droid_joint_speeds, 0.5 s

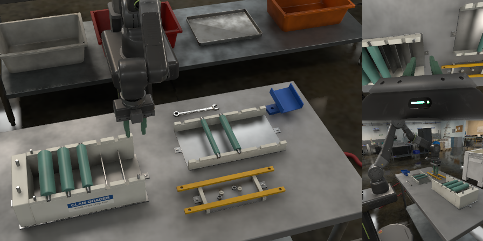R joints 7 40 80 0 60 -6, 576 -126 169, -1 0 -100, 1 100 0, 36. Torso joints 526. Base. Camera 1532 -278 1167, -68 21 -70, 28 96 2

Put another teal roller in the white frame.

[-0.45, -0.07, 0.22, 0.01, -0.15, 0.45, 0.67, 0.000, 0.000, 0.000, 0.000]
